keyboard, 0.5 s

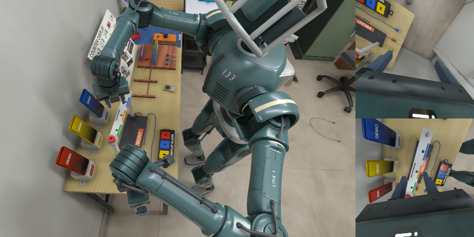R -200 624 467, -5 99 15, 92 -1 39, 42. L -70 594 137, 1 100 -1, 23 -1 -97, 110. Base. Camera 906, 5 84 54, 100 -6 0

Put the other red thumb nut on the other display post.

R> d13 f28 w131 k2 q11 l1
